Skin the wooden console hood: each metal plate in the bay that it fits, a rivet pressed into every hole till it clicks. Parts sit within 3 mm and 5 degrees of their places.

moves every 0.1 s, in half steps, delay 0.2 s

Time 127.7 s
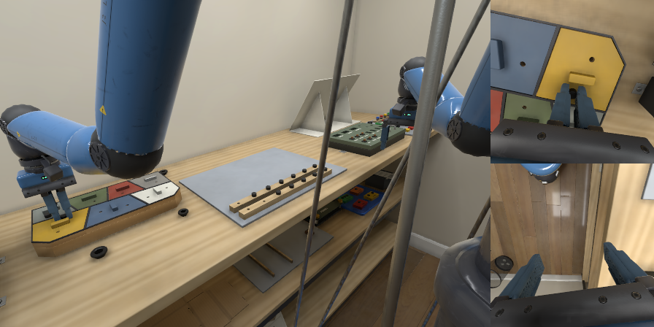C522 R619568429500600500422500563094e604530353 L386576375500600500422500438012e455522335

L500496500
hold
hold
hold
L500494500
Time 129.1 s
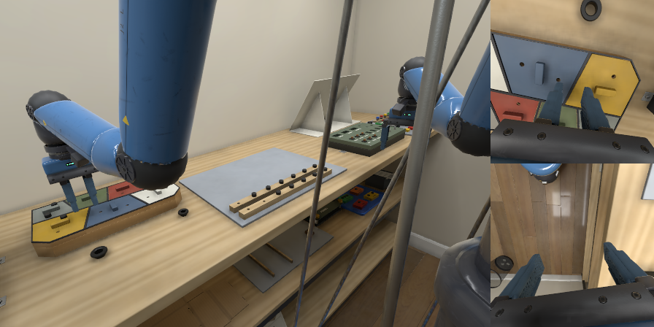C522 R619568429500600500422500563094e604530353 L402571378499600500422500438030e467527333

L634500525
L633500527
L633502527
L634502525
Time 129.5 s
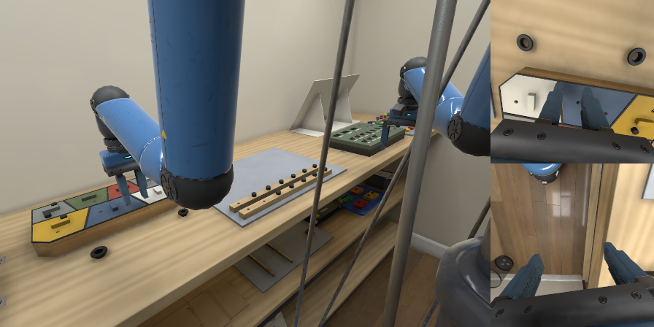C522 R619568429500600500422500563094e604530353 L435571384499600500422499438030e486532323

L635500525
L635500527
L633502527
L631502526
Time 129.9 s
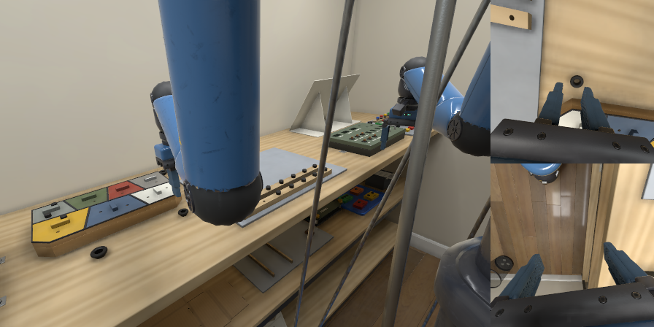C522 R619568429500600500422500563094e604530353 L461571389499600500422499438030e491533318

L623508525
L608514524
L581518518
L553520513
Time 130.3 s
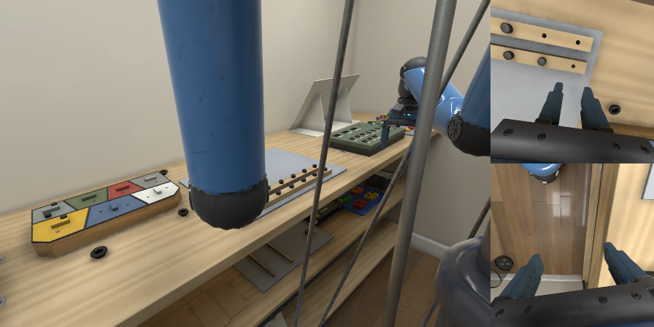C522 R619568429500600500422500563094e604530353 L489571394499600500422499438030e493533317

L525514507
L508504503
L502500501
hold
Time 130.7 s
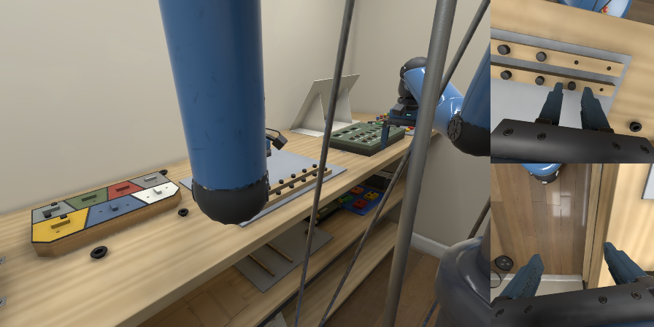C522 R619568429500600500422500563094e604530353 L501575396499600500422499438030e493533319

hold
L500508500
L500518500
L500524500
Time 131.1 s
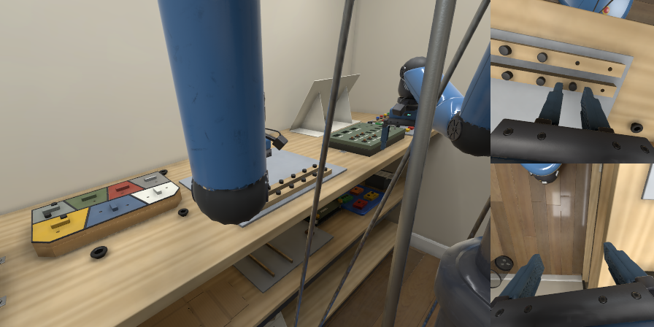C522 R619568429500600500422500563094e604530353 L502576397500600500422500438030e493533319

L498522499500500500470
L498514499
L501506498
hold
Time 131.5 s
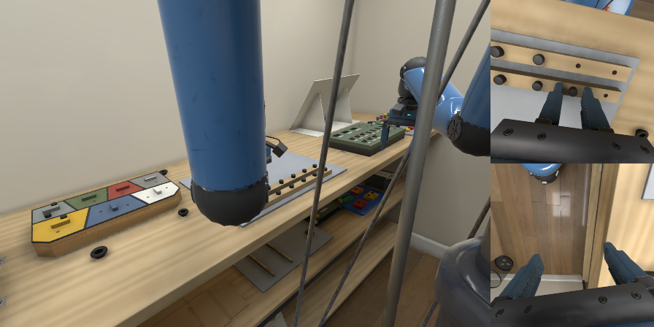C522 R619568429500600500422500563094e604530353 L501580397500600500422500438030e493533318

L500500500
hold
hold
hold
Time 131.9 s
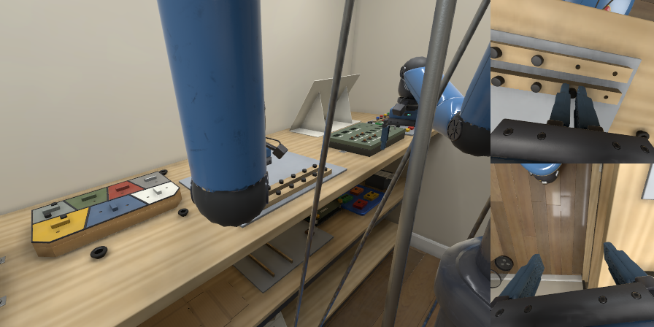C522 R619568429500600500422500563094e604530353 L502581396500600500422500438012e493533318

hold
L500494500
L500484500
L496466499
L487450495
L464450487
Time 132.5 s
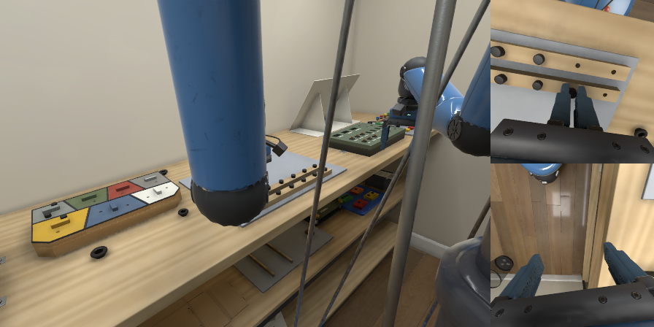C522 R619568429500600500422500563094e604530353 L501578396500600500422500438012e493533318

L439458480
L411474470
L388490464
L376498460
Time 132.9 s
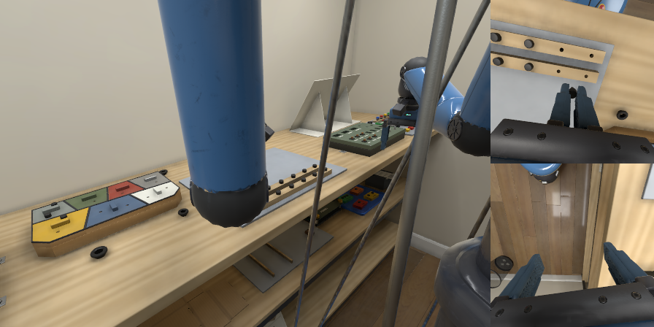C522 R619568429500600500422500563094e604530353 L491568393500600500422501438012e493533317

L373500458
L371502458
L371502458
L371500458
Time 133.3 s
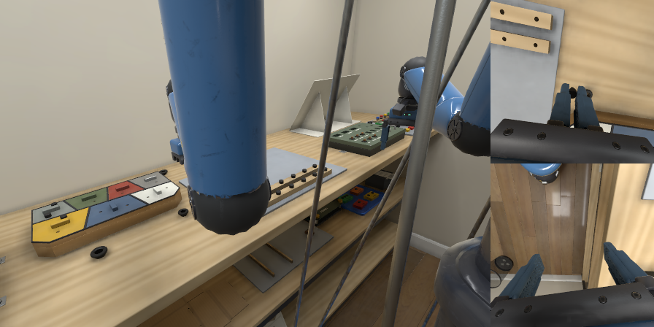C522 R619568428500600500422500563094e604530353 L465567385501600500422501438012e493533314

L368500459
L368500459
L369500457
L369500457
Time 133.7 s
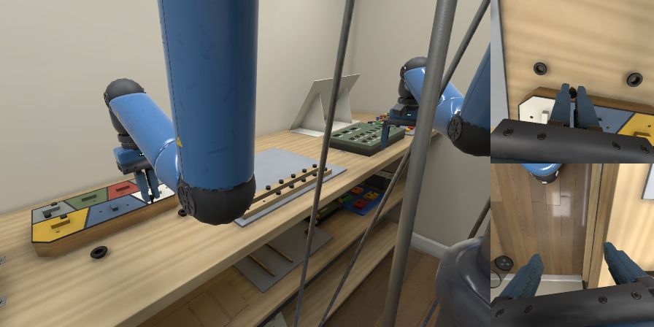C522 R619568429500600500422500563094e604530353 L436568376501600500422501438012e489533319

L370500460
L376500462
L388502464
L414506473
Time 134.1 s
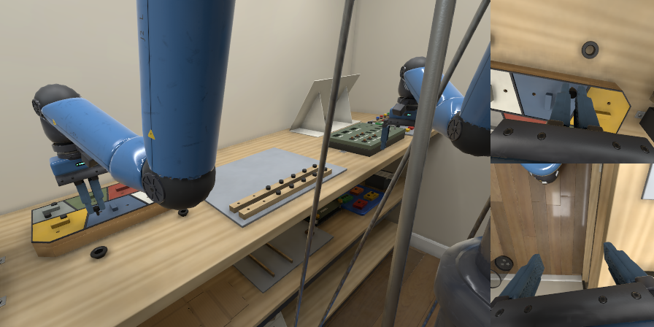C522 R619568429500600500422500563094e604530353 L408568367501600500422501438012e475531326

L442508483
L469508491
L489504496
hold
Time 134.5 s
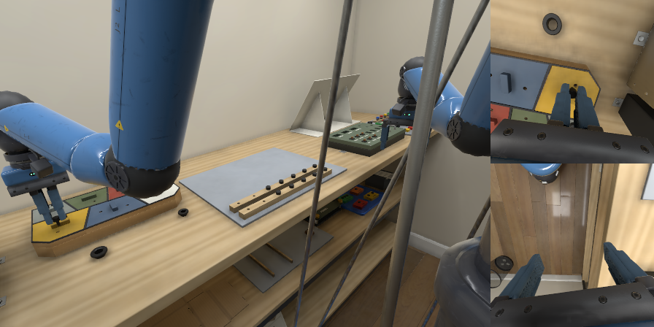C522 R619568429500600500422500563094e604530353 L391569362500600500422500438012e462526328

hold
hold
hold
L500508500
L500516500
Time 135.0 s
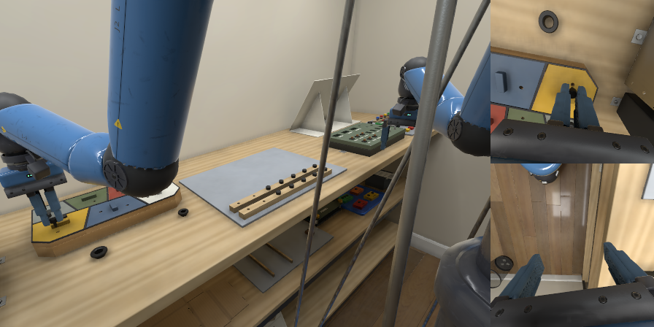C522 R619568429500600500422500563094e604530353 L391569362500600500422500438012e462526328

L500520500
L500520500
L500524500
L500526500
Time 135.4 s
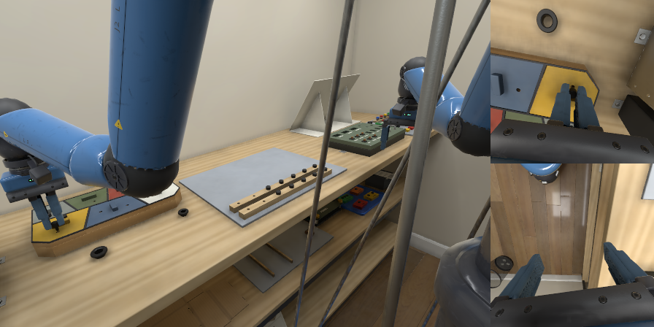C522 R619568429500600500422500563094e604530353 L391572362500600500422500438012e462527328

L500524500
L499526502
hold
hold
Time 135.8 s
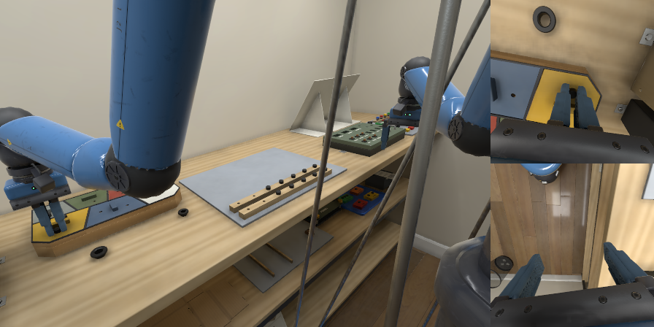C522 R619568428499600500422500563094e604530353 L391576362499600500422500438012e463527328

L499510502
L499500502
L499498502
hold
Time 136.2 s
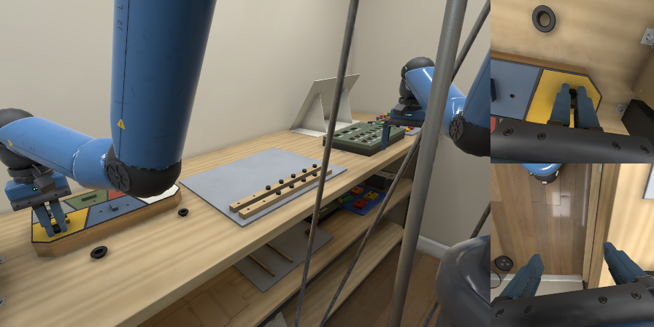C522 R619568428499600500422500563094e604530353 L391576362500600500422500438012e463527328

hold
L500498500
hold
hold
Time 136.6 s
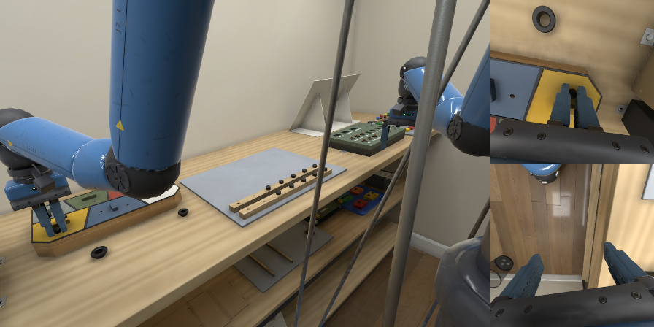C522 R619568428500600500422500563094e604530353 L391576362500600500422500438012e463527328

hold
L502498501500500500510
L500498500500500500508
L499496502
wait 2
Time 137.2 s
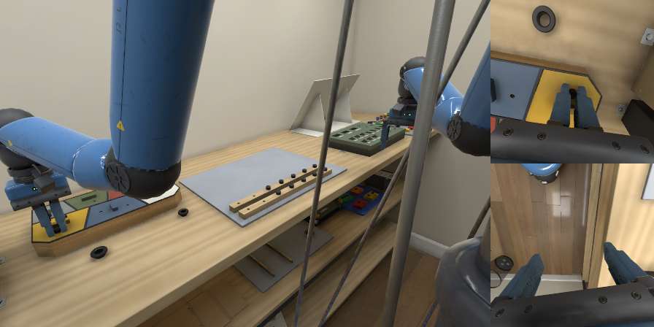C522 R619568429500600500422500563094e604530353 L391576362500600500422500438012e463527328

L501500498
hold
hold
L500494500
L502486501501500498510
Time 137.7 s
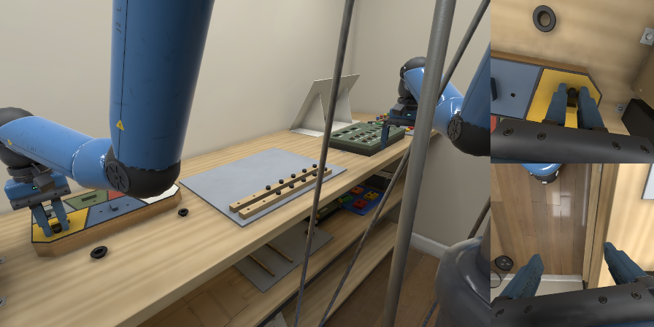C522 R619568429500600500422500563094e604530353 L391576362500600500422500438020e463527328

L508478503
L519474505
L548482513
L575492521
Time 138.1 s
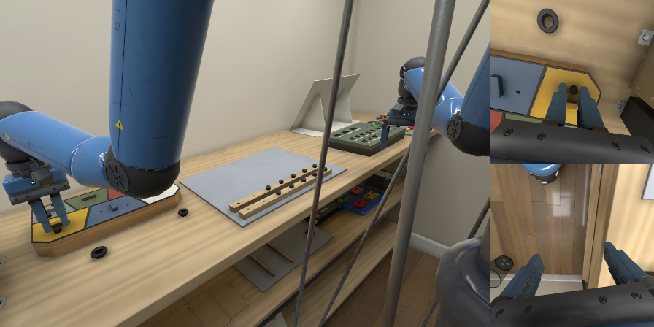C522 R619568429500600500422500563094e604530353 L392573362501600500422500438020e463527328

L602498528
L620500533
L628500535500500500500
L629500536
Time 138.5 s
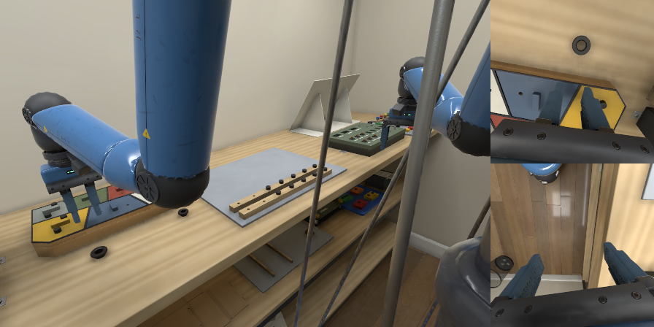C522 R619568429500600500422500563094e604530353 L410571367500600500422500438030e474530326

L631500537
L631502539
L631502539
L629500536
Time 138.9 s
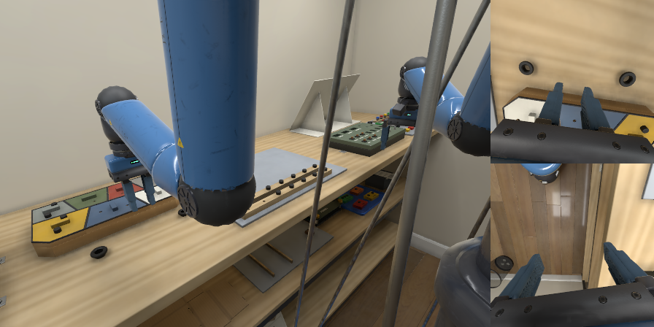C522 R619568429500600500422500563094e604530353 L439571375499600500422499438030e489533318

L629500536
L631502539
L631500539
L631500539
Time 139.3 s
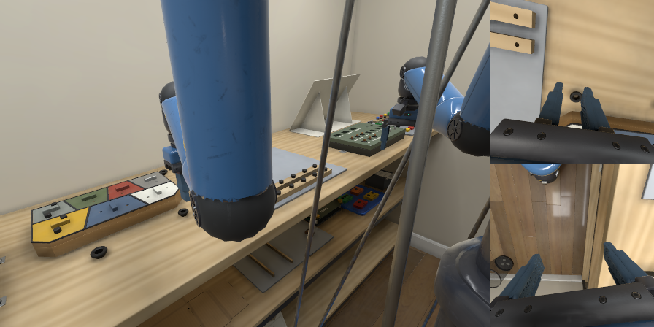C522 R619568429500600500422500563094e604530353 L467571383499600500422499438030e494533311

L631500539
L631502539
L621508535
L607514532
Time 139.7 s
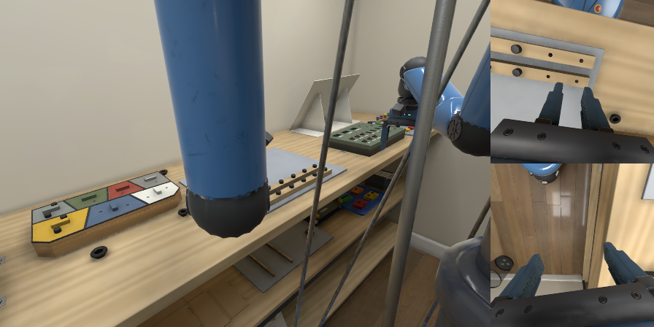C522 R619568429500600500422500563094e604530353 L496571390499600500422499438030e493533313

L578518524
L550518516
L524512509
hold
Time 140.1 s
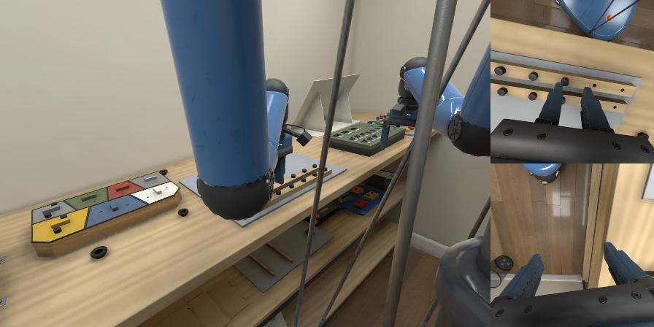C522 R619568429500600500422500563094e604530353 L516574396499600500422499438030e495533321

hold
L499500502
hold
hold
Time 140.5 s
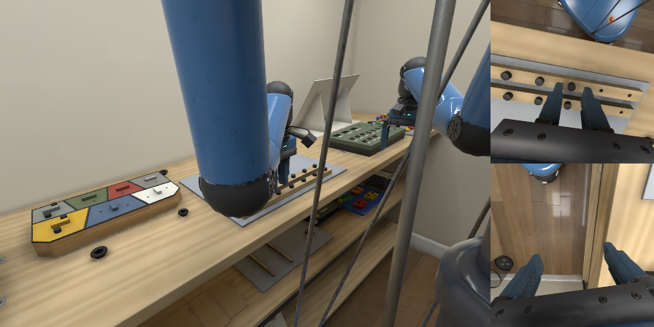C522 R619568429500600500422500563094e604530353 L518575397500600500422500438030e495533322

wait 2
L500508500
L500518500
L501524498
L501522498500500500470
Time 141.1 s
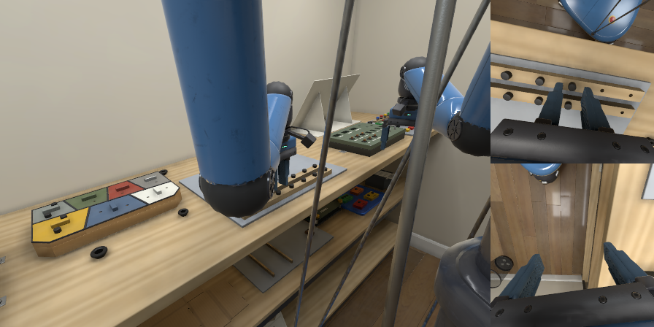C522 R619568429500600500422500563094e604530353 L518576397500600500422500438030e495533322

L500514500
L500506500
hold
hold
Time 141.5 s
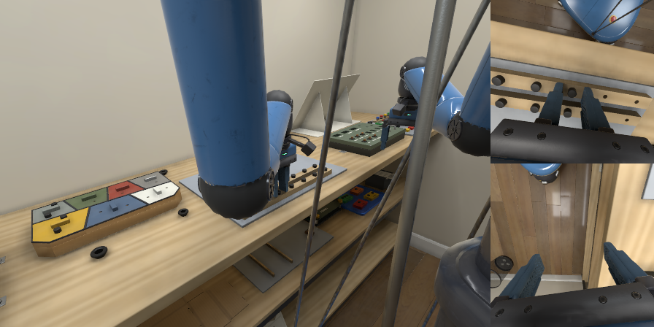C522 R619568429500600500422500563094e604530353 L518580397500600500422500438030e495533321

hold
hold
hold
L500492500
L500482500
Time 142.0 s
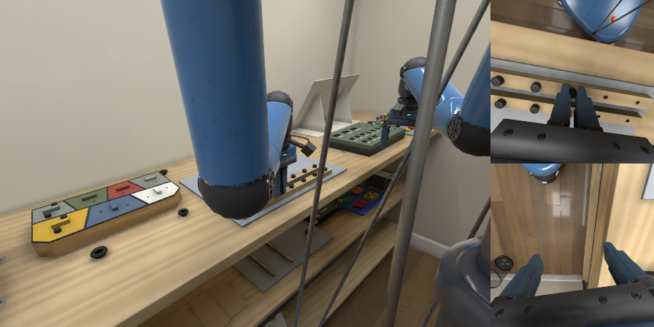C522 R619568429500600500422500563094e604530353 L518581397500600500422500438012e495533321

L494464500
L483450500
L459450502
L431458503
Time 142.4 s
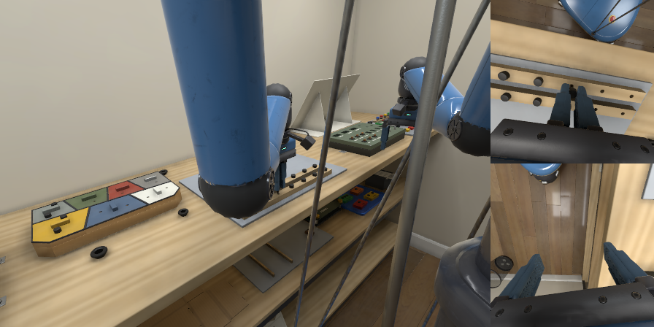C522 R619568429500600500422500563094e604530353 L517575397500600500422500438012e495533321

L399476502
L373492503
L363500504
L360500505
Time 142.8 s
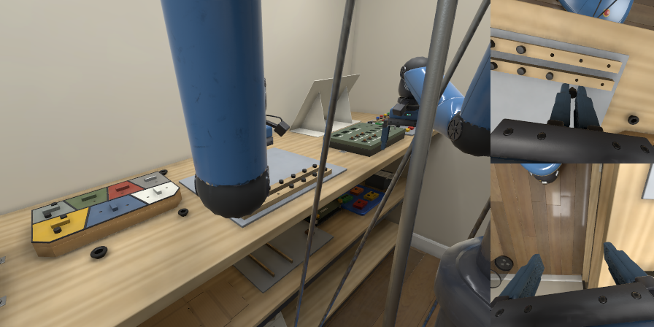C522 R619568429500600500422500563094e604530353 L500568398501600500422501438012e494533322

L360500505
L360500505
L358502504
L358502504
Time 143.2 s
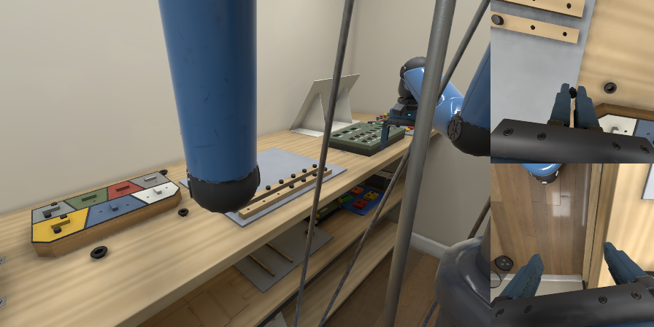C522 R619568429500600500422500563094e604530353 L469567399501600500422501438012e490532324

L358500504
L358500504
L358500504
L360500505
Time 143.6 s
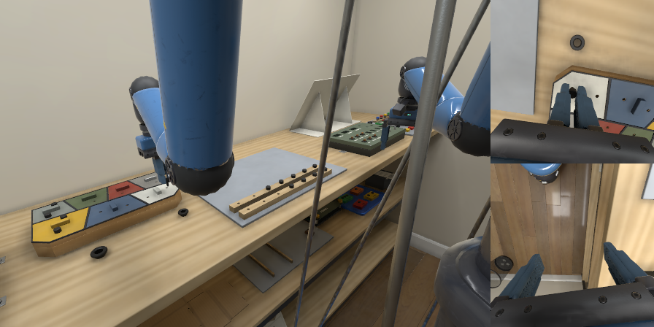C522 R619568429500600500422500563094e604530353 L439568400501600500422501438012e481530334

L360500505
L360498505
L364498506
L377502505
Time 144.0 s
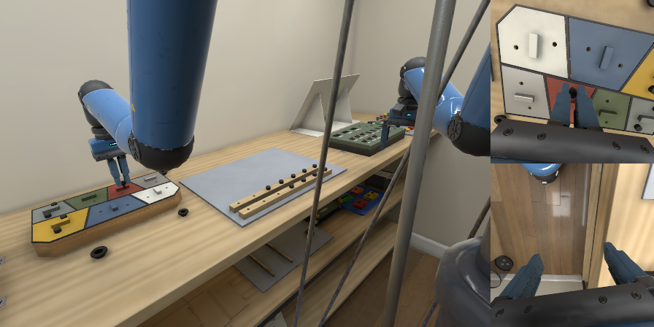C522 R619568429500600500422500563094e604530353 L408568401501600500422501438012e465523344

L405506504
L435508504
L467506503
L489504500
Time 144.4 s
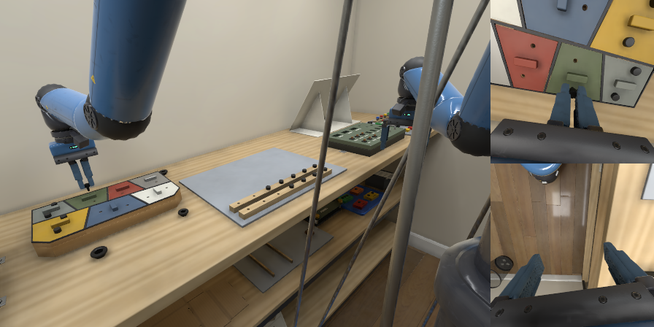C522 R619568429500600500422500563094e604530353 L384569402501600500422501438012e447511351

L497502501
hold
hold
hold
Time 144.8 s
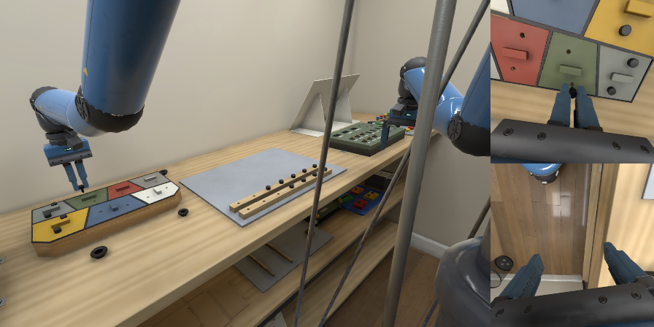C522 R619568429500600500422500563094e604530353 L381570402500600500422500438012e444508353

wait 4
L502506501
L503514499
L501520498
L500522500
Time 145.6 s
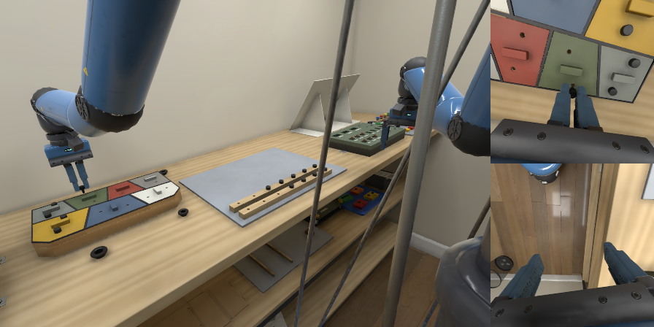C522 R619568429500600500422500563094e604530353 L382571403500600500422500438012e444508353

L500522500
L500524500
L500524500
L502526501
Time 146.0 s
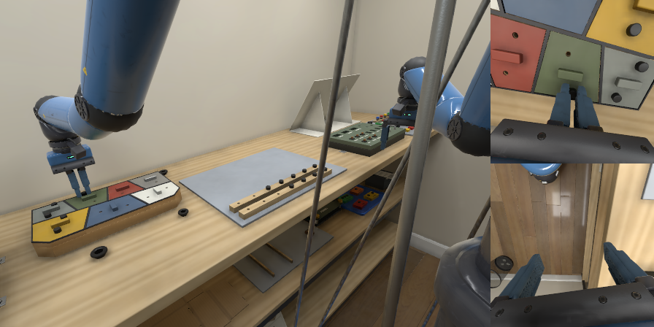C522 R619568429500600500422500563094e604530353 L382576402500600500422500438012e444508353

L502526501
hold
L502514501
L502504501
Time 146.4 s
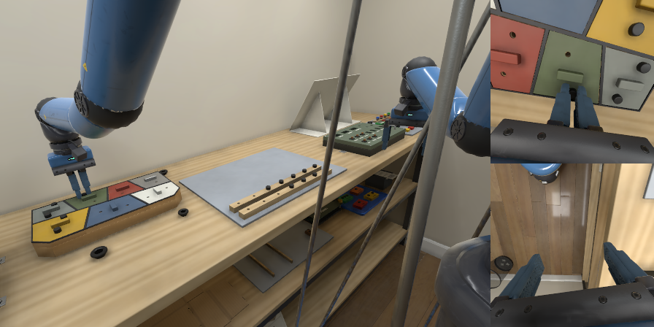C522 R620568428499600500422499563094e604530353 L382576402499600500422500438012e443507353

L502500501
hold
hold
L502500501500500500510
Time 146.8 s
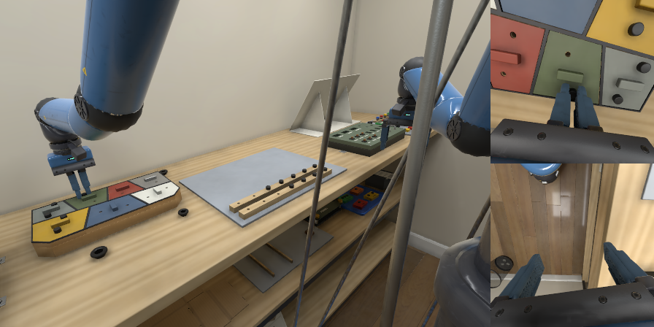C522 R619568429500600500422500563094e604530353 L382576402500600500422500438012e444508353

L502500501500500500509
hold
hold
L500498500
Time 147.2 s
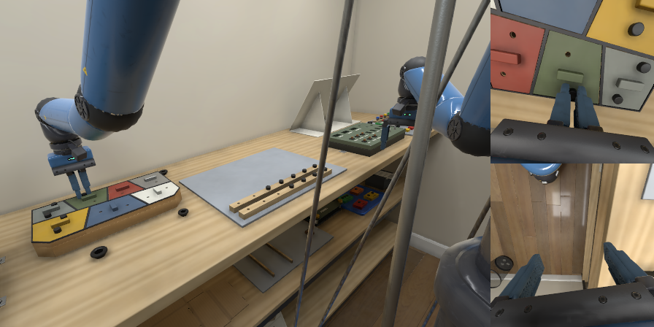C522 R619568429500600500422500563094e604530353 L382576402500600500422500438019e444508353

hold
hold
hold
hold
hold
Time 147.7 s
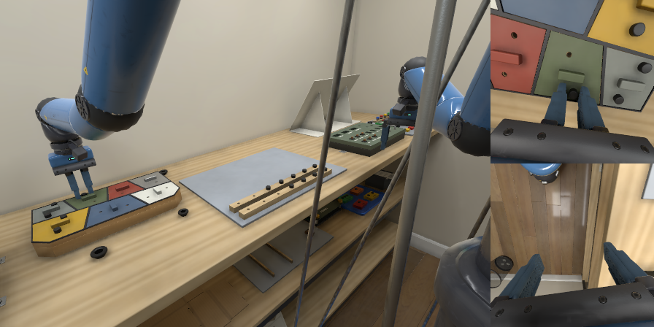C522 R619568429500600500422500563094e604530353 L382576403500600500422500438021e444508353

L500494500
L502486501500500500509
L509478499
L522474499
L547480500
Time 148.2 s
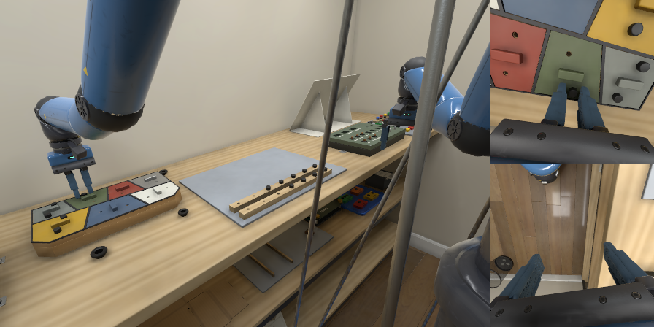C522 R619568429500600500422500563094e604530353 L382575403500600500422500438021e444508353

L576492502
L605498504
L624500504
L633502503
